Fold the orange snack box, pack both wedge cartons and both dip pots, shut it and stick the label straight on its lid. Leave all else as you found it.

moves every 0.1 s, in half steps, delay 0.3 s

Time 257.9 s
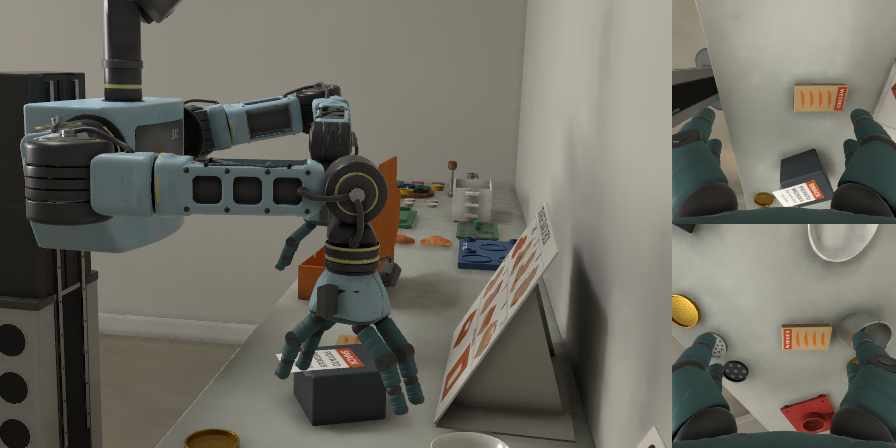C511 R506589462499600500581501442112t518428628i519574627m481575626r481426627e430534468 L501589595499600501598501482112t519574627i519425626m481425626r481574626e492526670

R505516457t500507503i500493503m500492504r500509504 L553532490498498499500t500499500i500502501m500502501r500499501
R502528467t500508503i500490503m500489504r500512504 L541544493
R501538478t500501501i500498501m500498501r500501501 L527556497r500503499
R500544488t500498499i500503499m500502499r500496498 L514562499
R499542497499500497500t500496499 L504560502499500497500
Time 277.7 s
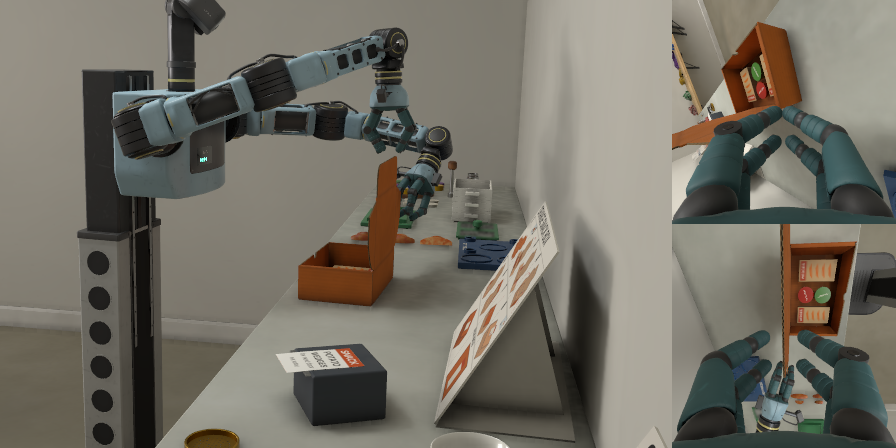C511 R531546702506600498403507525028t518478631i519522631m481522631r481478631e466513662 L544591742459572443541570559000t519505631i519491631m481491631r481508631e495540801

Lt500495498i500506497m500505497r500494497
R495498497 L494498499m500505498
L495496497r500495498
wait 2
Lt500497499i500505498
Lr500496498
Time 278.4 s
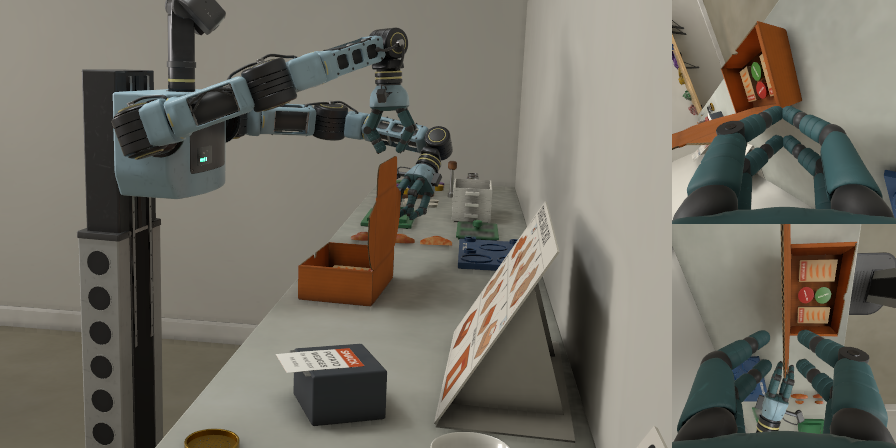C511 R531546702507600498403507525028t518478631i519522631m481522631r481478631e466513662 L544590742460572443541570559000t519505631i519492631m481493631r481506631e495540801

hold
R495506497 Lm500504498
R496536498
R496572498t500505500i500495500m500495500r500505500 Lt500497498i500504498
R498596499e509540466
R496602498t500506500i500495500 L496500498
R496586498t500506500i500494500m500495500r500505500 Lt500498499
R494564499t500505500i500495500m500495500r500505500
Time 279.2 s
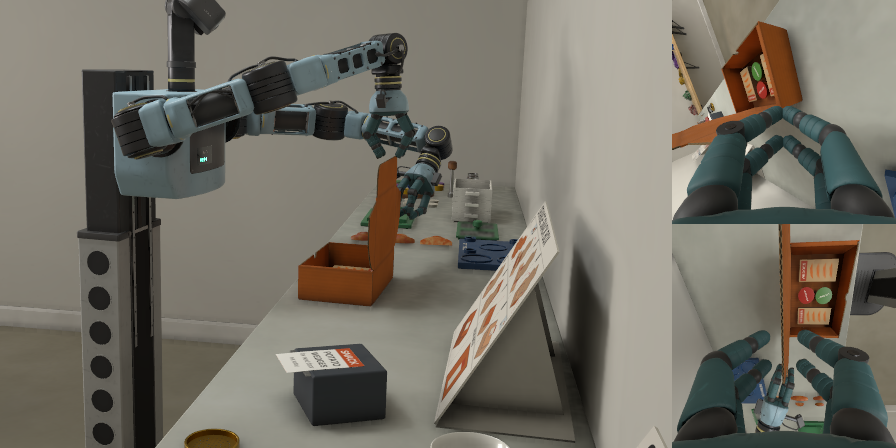C511 R531551702507600498403507525027t518479631i519521631m481521631r481478631e467515660 L544590742460572443541570559000t519505631i519492631m481493630r481506631e495540801

R494540499501500498500t500506500i500495500r500505500
R496522498t500506500i500494500m500495500r500505500
Rt500506500i500495500m500495500r500505500 Li500504498
Rt500506500i500494500m500495500r500505500
Rt500505500i500494500m500495500r500505500 Lt500498499r500497498
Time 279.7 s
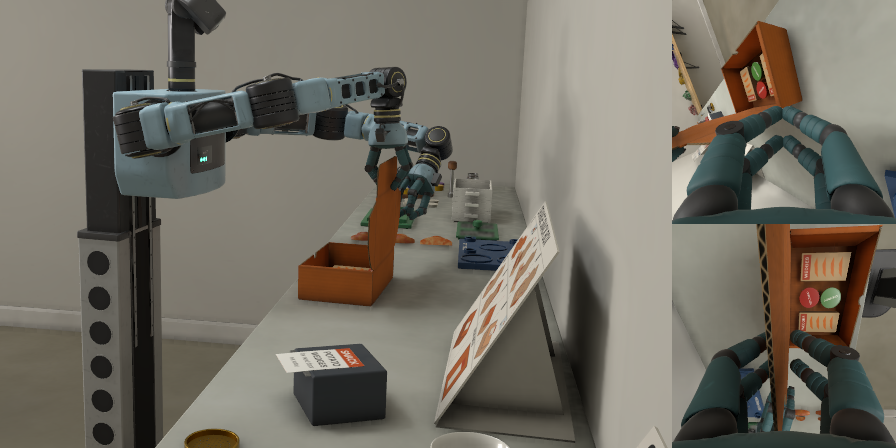C511 R531568702507600498403507525008t518488631i519513631m481514631r481486631e468523654 L544590742460572443541570559000t519505631i519492631m481493630r481506631e495540801

Rt500500499i500499500m500495500r500505500
Rt500500499m500500499r500505500
Rt500513494i500482491m500484492r500515493 L496498495m500503499
R496504498t500524487i500467478m500470480r500529480 L491498479t500498499
R496510498t500530480i500458466m500460468r500537468 L484498462500502500500
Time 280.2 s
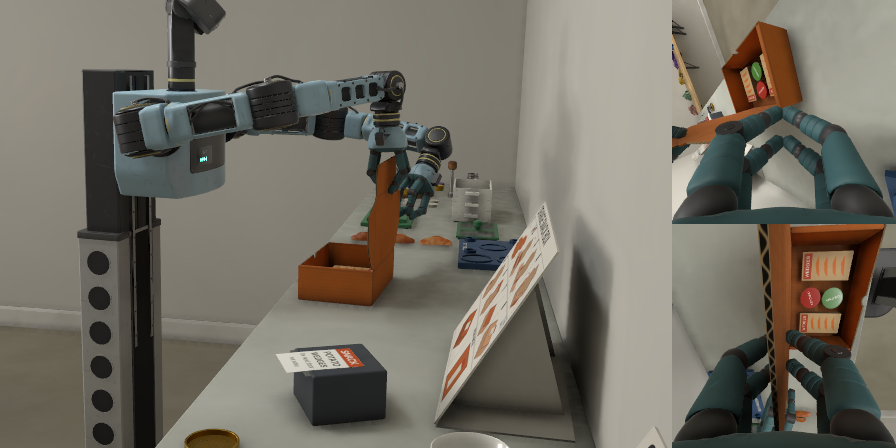C511 R531569702507600498403507525001t518492632i519509632m481509632r481492631e468523654 L544590742460572443541570559000t519505631i519492631m481493630r481506630e495540801

R496512498 L478498456
R496516498i500460467m500462470r500535470 L474498465500500500500
L463500484497492501500
R499516497t500527481 L449500502493484505500
L434502507486472508500e452502597
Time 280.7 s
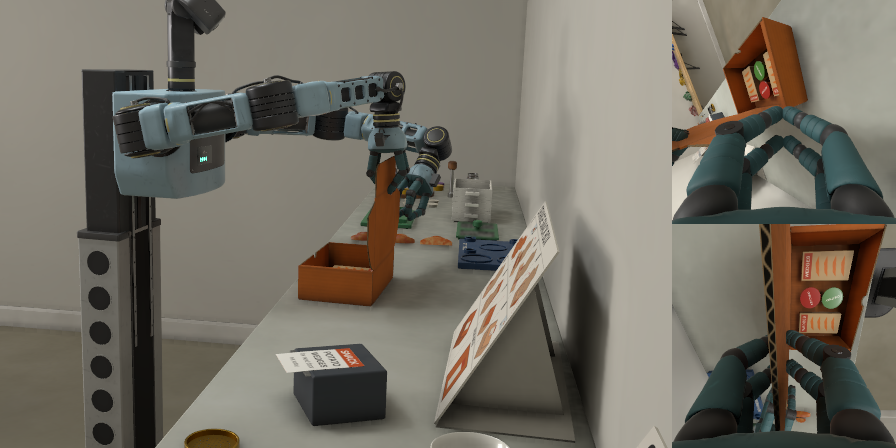C511 R531569702507600498403508525000t518495630i519507631m481507630r481495630e468523654 L542590737459572444542570558000t519505631i519492631m481493630r481506630e496540800

L424502502483462511500i500503499
L419502485478456511500
L421500470478456511500i500503498
L431498455482464508500
L445498443487478507500
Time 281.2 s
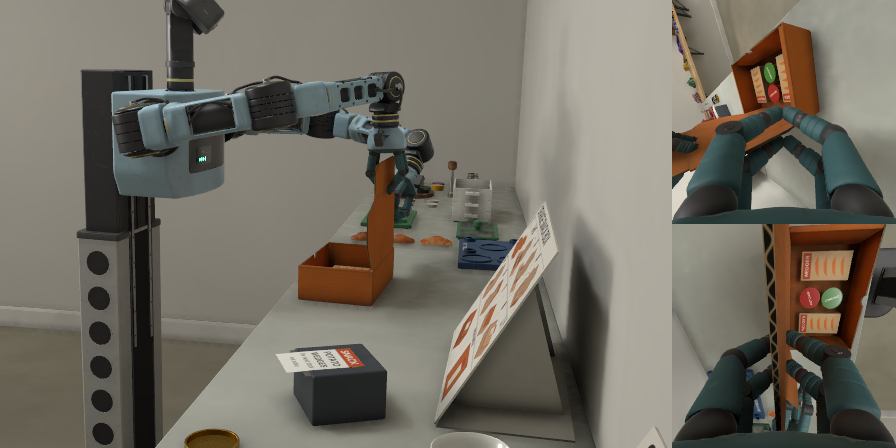C511 R531569702507600498403507525000t518495630i519507631m481507630r481495630e468524654 L531591736467566433530575559000t519505630i519492631m481494630r481506630e486541818

L462498432
L480498428496496503500t500499499m500501499e523500474
L496500427e532498463
L511500433
L523500442
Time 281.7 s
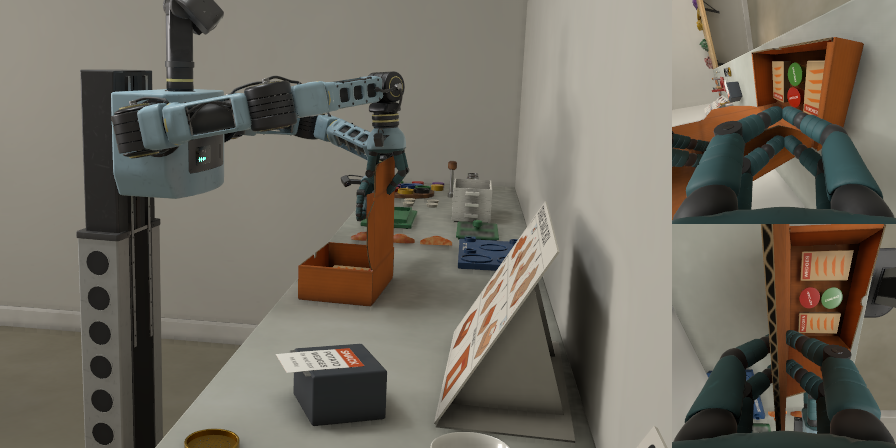C511 R531569702507600498403508525000t518495630i519507631m481507630r481495630e468524654 L519590726479558421515582556000t519505630i519492630m481495630r481507630e482542823

L529500452r500496499
L529500463
L525500475
L519500483
L513500489
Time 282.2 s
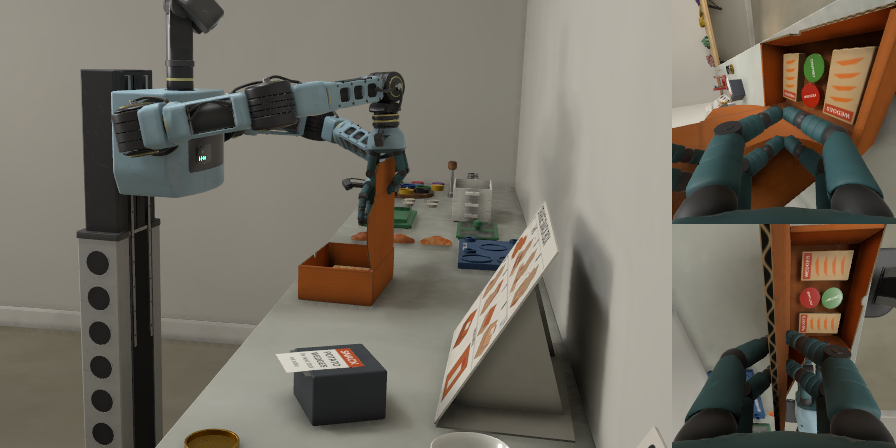C511 R531569702507600498403508525000t518495630i519507631m481507630r481495630e468523654 L522590714478557421514582555000t519505630i519492630m481494630r481507630e488542815

Lt500498499r500497498
L504500493
L482498504
L453498515t500498500
L419500536e458488561
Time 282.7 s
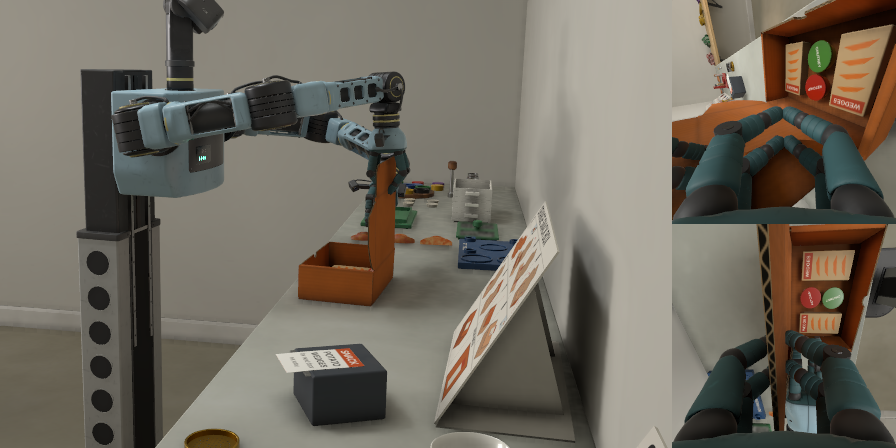C511 R531569702508600498403508525000t518494630i519506630m481506630r481494630e468523654 L525590712479557420515582555000t519505630i519492630m481494629r481507631e489543813

L400500550r500497499e443486576
L417498544t500498499i500504499e450490562
Le473492533
hold
hold
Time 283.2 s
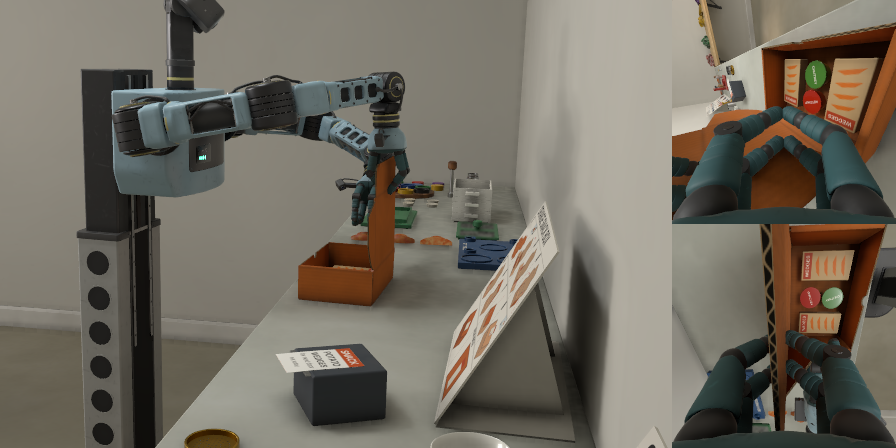C511 R531569702507600498403508525000t518495630i519507631m481507630r481495630e469523654 L513590717480557421514582555000t519505631i519492630m481493630r481507630e481541823

hold
hold
L498500499
hold
Rt500523486i500467476m500468478r500531478 L498498499i500503499
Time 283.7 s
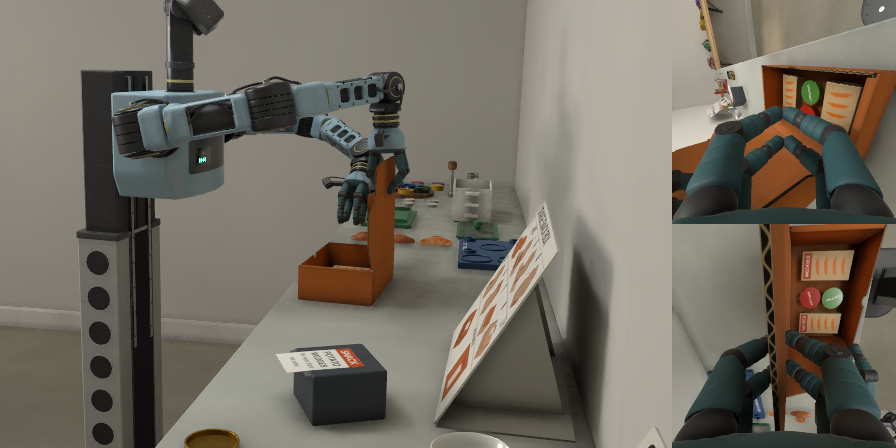C511 R531569702507600498403508525000t518495630i519507631m481507630r481495630e468524654 L509590719479557421514582555000t519505630i519492630m481493630r481507630e480541825

R496508498t500509495i500486493m500487493r500513493 L492484493t500503500i500499499m500498500r500501499
R495502497t500499500i500501500m500501500r500499500 L485464490501500498500t500512501i500491501m500490501r500510501
R495498497t500497500i500503500m500503500r500497500 L479448484501504494500t500518501i500485501m500484501r500516501
R495496497t500496500i500505500m500505500r500496500 L476438482505508487500i500486501m500485501r500515501
R495488497t500493500i500507500m500507500r500493500 L472436480508514477500
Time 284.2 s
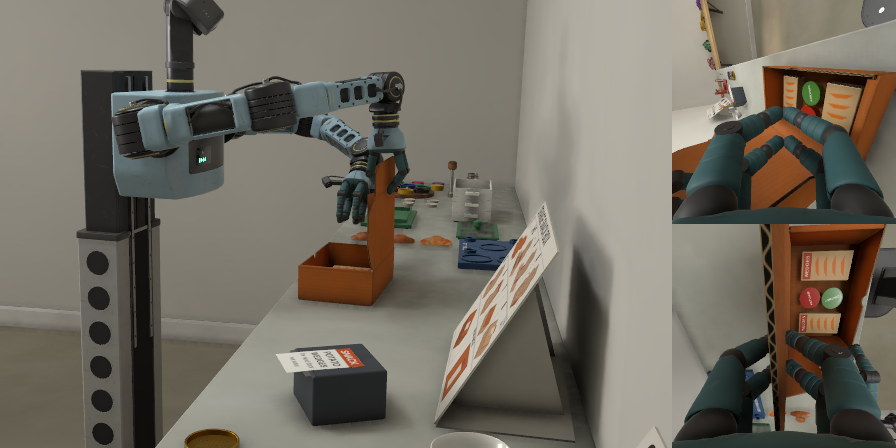C511 R531569702507600498403507525000t518493630i519508631m481508630r481493630e468524654 L508588719479557421514582555002t519508630i519491630m481491630r481508630e480540825

R494474499t500493500m500507500r500493500e499482506 L473434478512518470500m500496500r500504500
R496444500t500495501i500504500m500503501r500495501 L477434476515526460500
R496414500i500501500 L479434475519532456500t500499500
R496390498 L486436472521536452500i500501500
R494386494t500505500i500496500m500496500r500504500 L492436468522540451500m500501500r500499500
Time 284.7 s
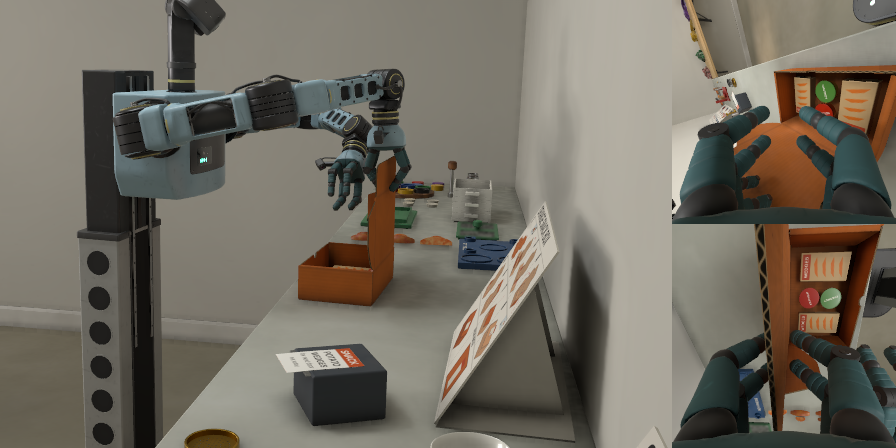C511 R530566702507600498403507525014t518485631i519515631m481515630r481486630e468521654 L504576715481565427532575558030t519524631i519477631m481477631r481523631e481533824

R486414458508510502500i500495500m500495500r500505500 L499438465523542453500
R475450416516522504500t500506500m500495500r500505500e481484419 L502438462525544454500
R467480377528538506500t500505500i500495500m500495500r500505500e470504363 L508440461526544457500
R463494359535550510500t500505500i500495500m500495500r500505500 L511442456527546460500
R460500355540556515500t500505500i500495500m500495500r500505500 L515444456527548463500e522446410
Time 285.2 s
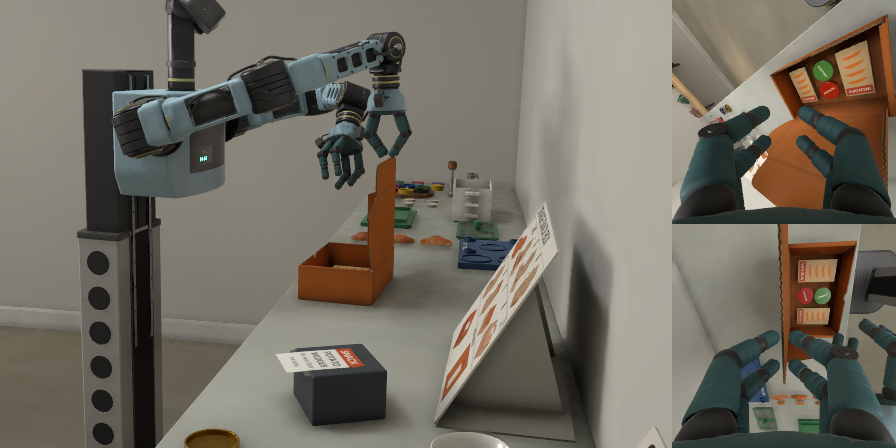C511 R529547698507600501405506530006t518489631i519511631m481511631r481489631e466514653 L503563710487581443569548553029t519522631i519478631m481478631r481522631e487523813

R461504358542560519500i500495500m500495500r500505500 L517446457528550465500e516446404
R461516363542560523500t500507497i500490496m500491496r500510496 L520450459528550465500e510446398
R465532364542558527500t500512494i500482491m500483491r500518491 L523452458529552468500
R469554374540556531500t500506498i500493497m500493497r500507497 L529458455530552471500
R475576384541556534500t500504499i500494498m500495498r500505498 L534464455532552474500
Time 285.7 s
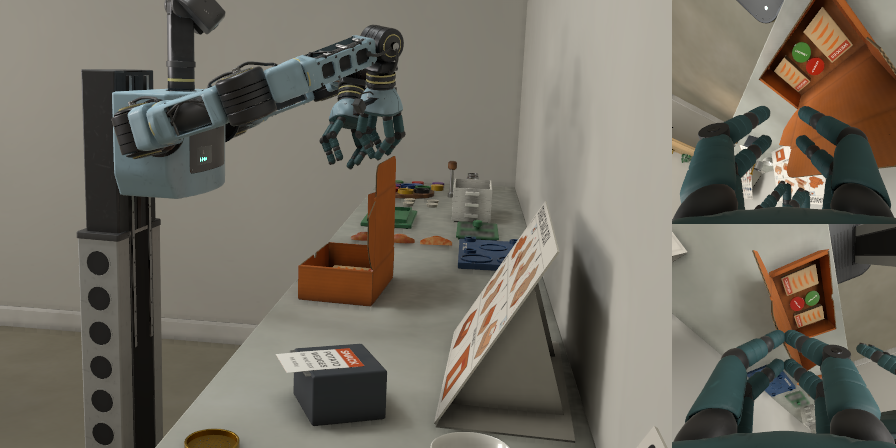C511 R523546670502596526423485562000t518494632i519507632m481506632r481494632e456519624 L507552701494593464593518531028t519522631i519478631m481478631r481522631e492512795

R480598403539554537500t500503499i500495498m500496498e457564449 L540474456533552477500
R485614419538552539500t500503498i500495498m500496498r500504498e467566464 L545482456532554479500
R490626440536550542500i500496498e484566480 L548492458530550482500
R495632459533546543500i500495497e497566496 L552500460527544485500
R502636480526536535500 L552506463519530490500
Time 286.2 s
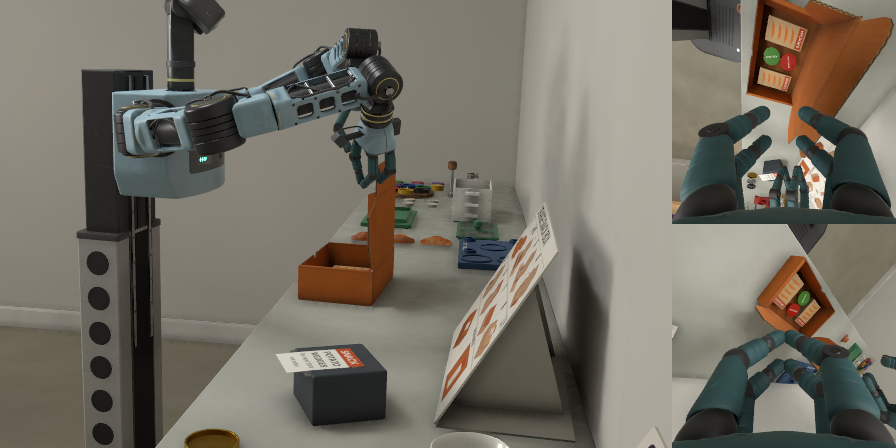C511 R518562647496584553459450576000t518495632i519507632m481506631r481494631e446532610 L515545692502599487600498496028t519522631i519478631m481478631r481522631e492506772

R504634500519524524500 L552512467
R504600509508512514500 L538542477
L521574491t500495500i500505500m500504500r500495500
R499518506t500503499 L506598501e522536514
Rt500502499i500496498 L500602504t500494500i500505500m500504500r500495500e521534520
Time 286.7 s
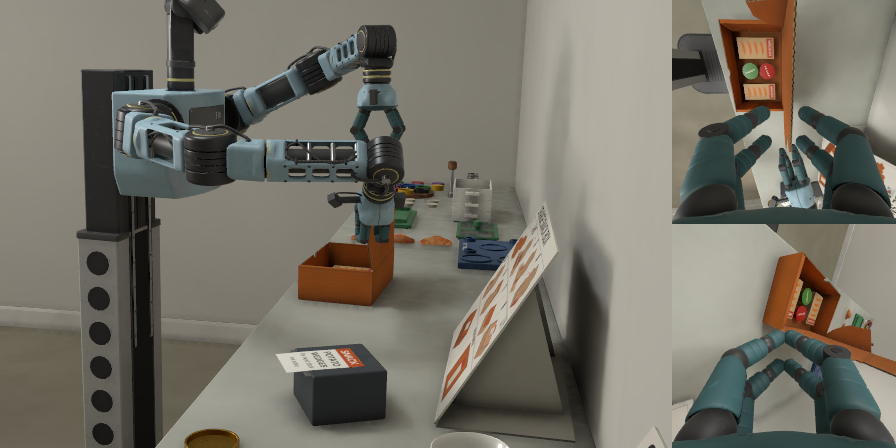C511 R518588642492572569491430571000t518495631i519507631m481506631r481494631e446545610 L525547685506600499596494474028t519522631i519478631m481478631r481522631e488508753

L497588505t500494500i500505500m500504500r500495500
L496568503t500494500i500505500m500504500r500495500
L498542504t500494500i500505500m500504500r500495500
L498524504t500494500i500505500m500504500r500495500
Rm500496498 Lt500494500i500505500m500504500r500495500
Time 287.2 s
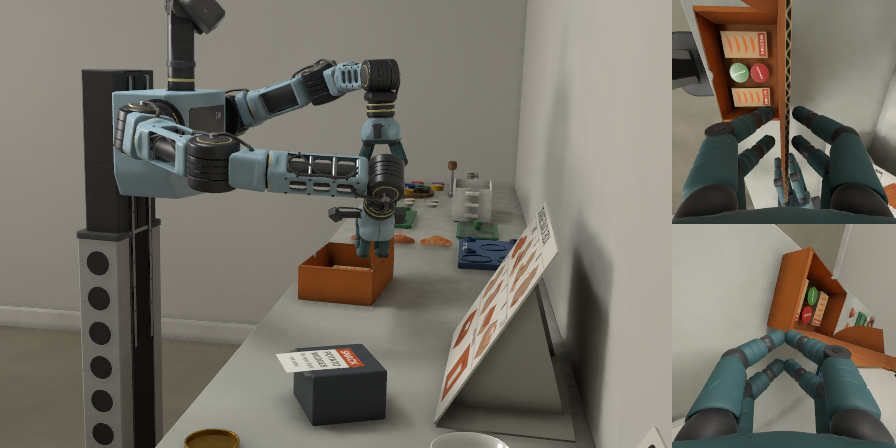C511 R518591643492572569492430571000t518494631i519507631m481506631r481494631e446546611 L526565684506600499596494474013t519514631i519485631m481483631r481515631e492515756

Lt500494500i500505500m500504500r500495500
Lt500495500i500505500m500504500r500495500
Rr500504498 Lt500499500i500501500m500504500r500495500
Lm500504500r500496500
Rm500496498 Lt500498499i500503499m500499500r500499500
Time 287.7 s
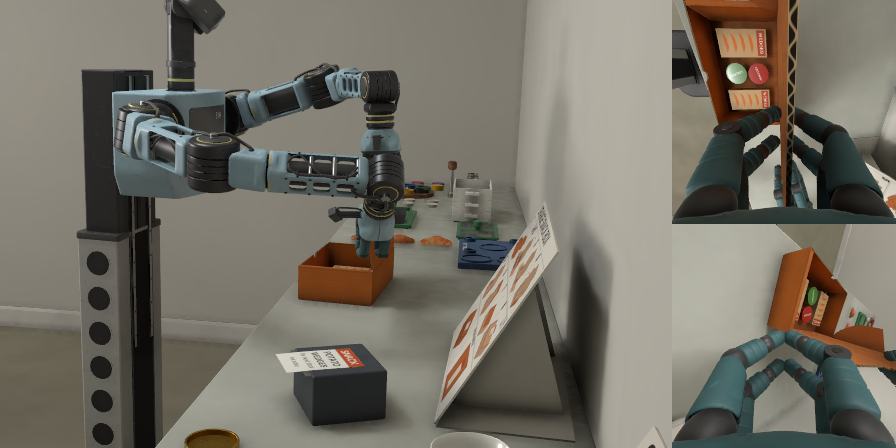C511 R518591643492572569491430571000t518494631i519507631m481506631r481494631e446546611 L526568684507600499596493475000t519506632i519490632m481489631r481508631e493516756

Lt500487494i500518491m500514493r500485492
Lt500477487i500533480m500529482r500470480
R500498504r500503498 L500502504t500471479i500542466m500539469r500461467
R501498507m500497498 Lt500472480i500541467m500538470r500463468
Rt500502499i500497498
Lt500473481m500537471r500464469
hold
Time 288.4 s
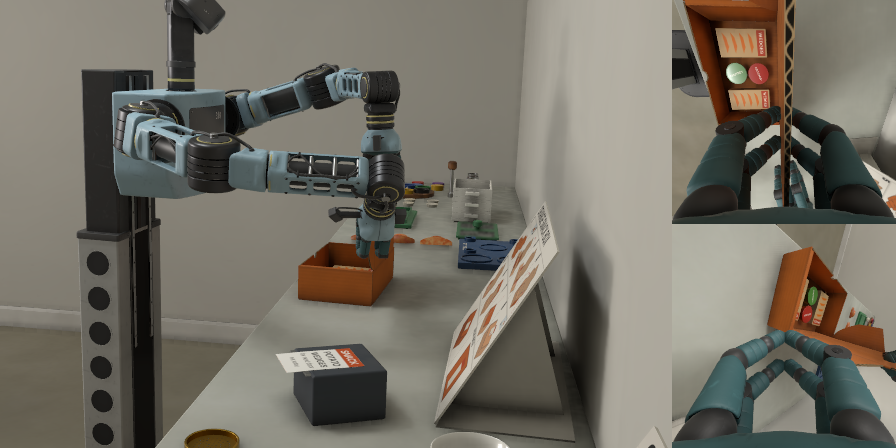C511 R519591643492572569492430571000t518494631i519507631m481506631r481493631e446546611 L526569684506600499596493474000t519504630i519492631m481492630r481504630e493516756

hold
L501500507498500499500
L500500509
L500500509498498499500
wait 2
R499498506 L500500504
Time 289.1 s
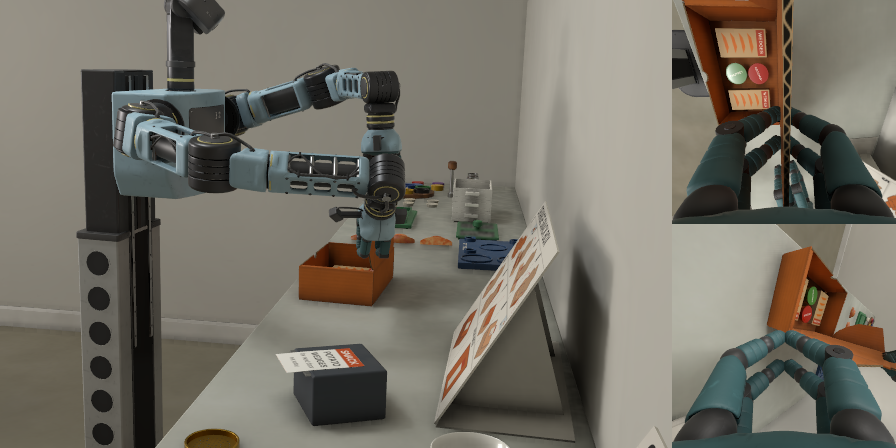C511 R519591643492572569492430571000t518495631i519508630m481507630r481494630e447546611 L527569685507600498596493475000t519504630i519492631m481492630r481504630e493516757

R501498523 L500504504
R504498543t500501499 L500510504
R501498553 L498514504
R492498548500502500500 L498518504
R475500534504508500500
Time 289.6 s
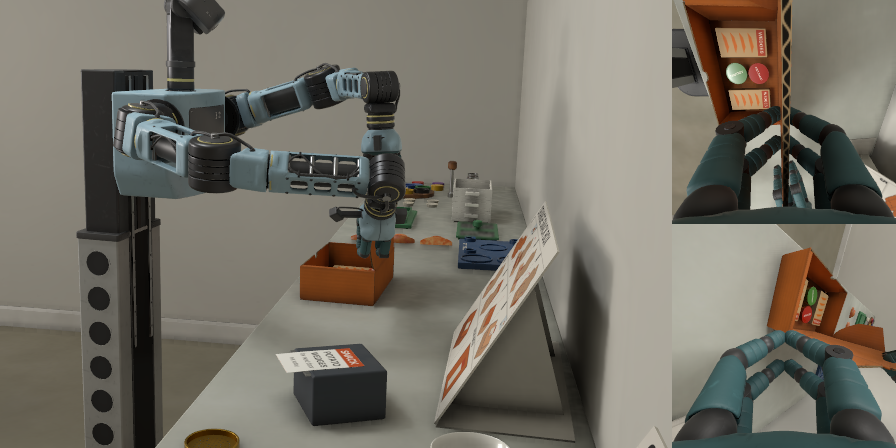C511 R519591645492572569492430571000t518495631i519508630m481507630r481494630e447547611 L527569685507600498597493476000t519504630i519492631m481492630r481504630e493516757

R454502525509516500500t500502499e440506456 L501518503
R440502526516528500500e409508441
R434502537521538500500e394506440
R439502553525544500500
R448500565526544498500
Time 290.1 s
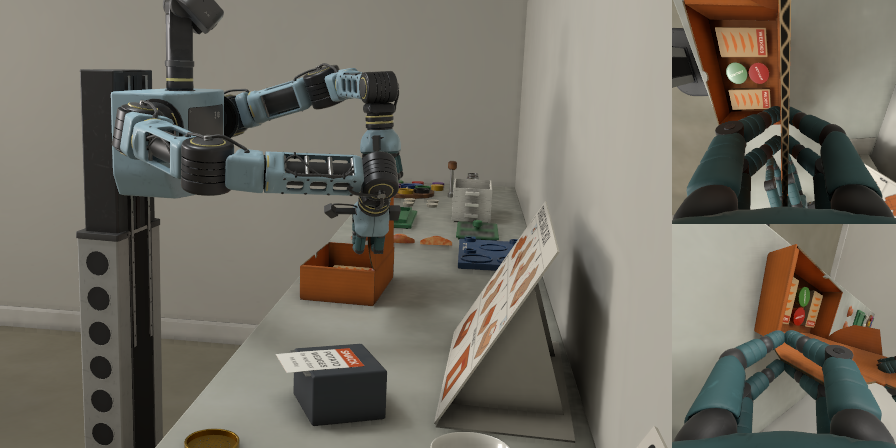C511 R515591653496570571495429570000t518494630i519507630m481506630r481493630e439548606 L526569685507600498597493476000t519504630i519492631m481492630r481504630e493517757

R464500574522534498500
R483498577514522499500
R503498577507512499500
R520500572
R533500564
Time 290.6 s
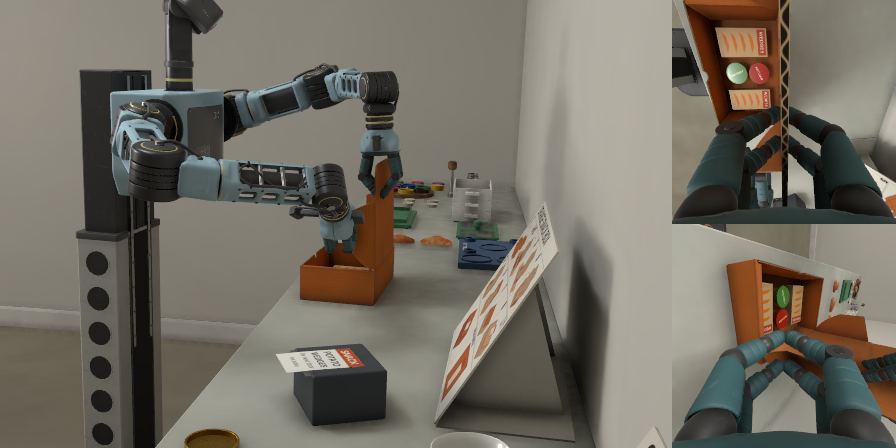C511 R505591664518559579512419558000t518494630i519507630m481505630r481493631e422549598 L526569685507600498597493476000t519504630i519492631m481492630r481504630e494517757

R544500553
R549500540e551504523
R549500527r500503498e547502523
R543500517m500499499e541498520
R536498508e530500516
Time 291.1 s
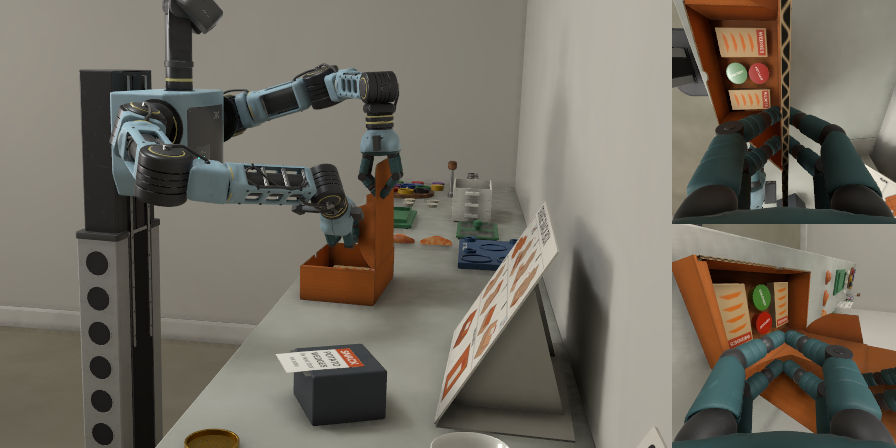C511 R509591677521557579514418555000t518494630i519507630m481505629r481493631e431551602 L526569685507600498597493476000t519504630i519492631m481492630r481504630e494517757

R527500505i500496499
R520500502
Rm500499500
R504500502
R481500506
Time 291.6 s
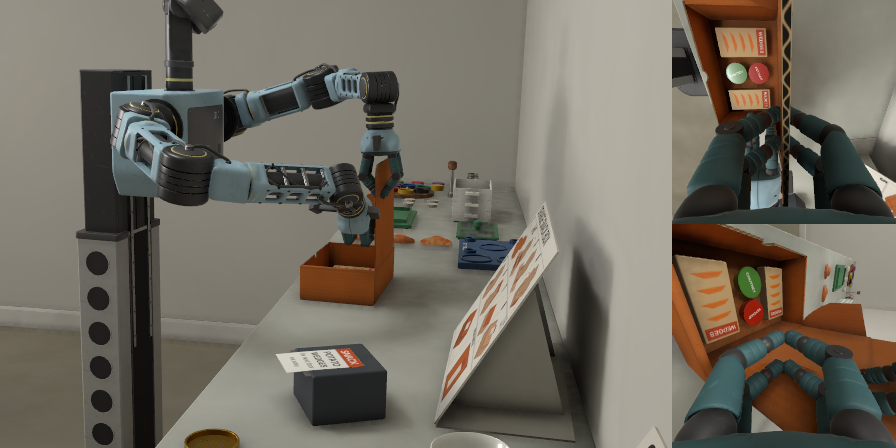C511 R517591679521557580514418555000t518494630i519507630m481505629r481492630e436551605 L527569685507600498597492476000t519504630i519492631m481493630r481504630e494517757

R451500510
R410500510
R386500508
R408500506
R445500504m500498499
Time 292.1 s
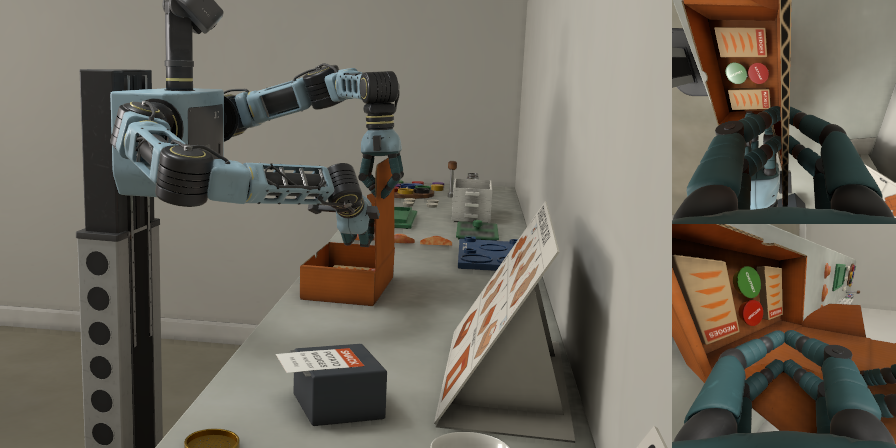C511 R513591680522557579514418555000t518494630i519507630m481506630r481492630e432551602 L527569685507600498597493476000t519504630i519492631m481493630r481504630e494517757

hold
hold
Rr500504499
hold
hold
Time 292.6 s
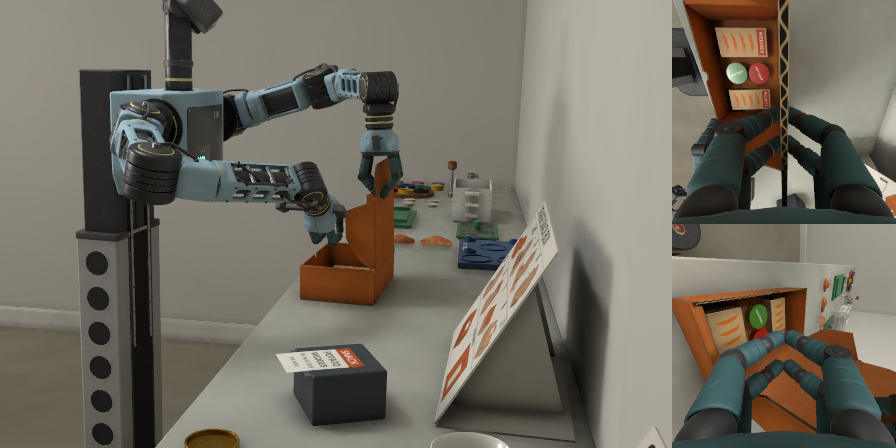C511 R499591681521557579514418555000t518494630i519507630m481506630r481493630e423550598 L526569685507600498597493476000t519504630i519492631m481493630r481504630e494517757

hold
R503502499
hold
Rm500497499
R502500501
hold
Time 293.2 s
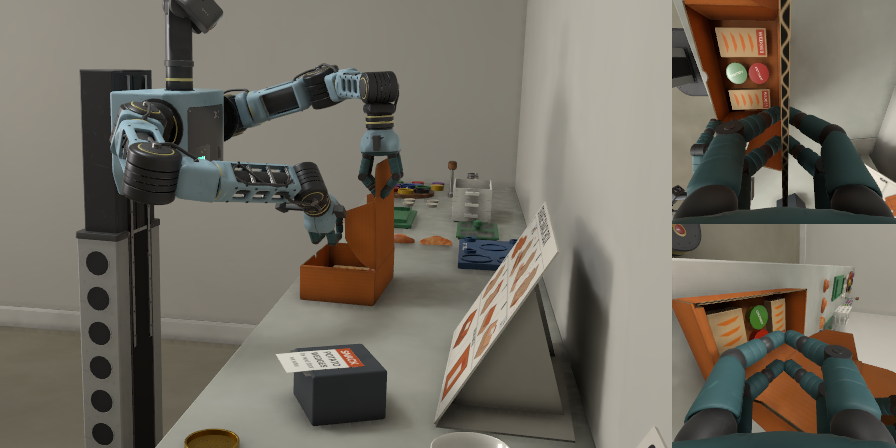C511 R499591680521557579514418555000t518494630i519507630m481506630r481493630e423550598 L526569685507600498597493476000t519504630i519492631m481493630r481504630e494517757

Ri500497498
hold
R494496503t500499500i500500499m500500499r500500499 Lt500475483i500537471m500534474r500466472
R482488504t500486502i500512502m500512502r500488502 Lt500476485i500536474m500532477r500467475
R474486497494494494500t500474502i500525502m500526502r500475502 Lt500477486i500534476m500531479r500469477
R472488485484484484500t500472500i500528501m500528501r500472501 Lt500478486i500533477m500530480r500470478
R476496473471470470500t500481499i500520500e484476491 Lt500478487i500533478m500529481r500470479
R481500464460458460500t500492499r500489499 Lt500479487i500532478r500471479
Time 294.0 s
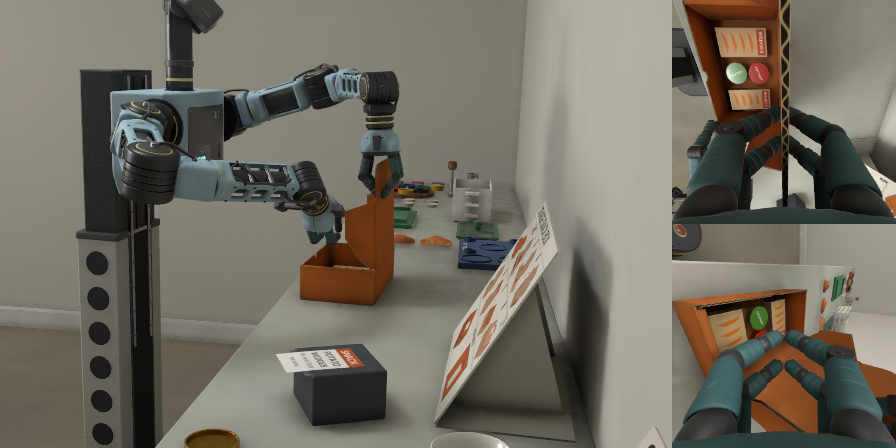C511 R497590680521557579513418556017t518483632i519516632m481515631r481485632e421549597 L526569685507600498597493476000t519504630i519492631m481492630r481505630e494517757

R485504460453450456500m500504499r500497499 Li500532479m500528482r500471480
R488506459452444455500i500501499m500501500
R491508458451440457500t500501500 Lt500479488i500531480r500472481
R493510459451436460500i500499500
R499512461452434462500m500499500 L503514504t500489495i500517492m500515493r500485492
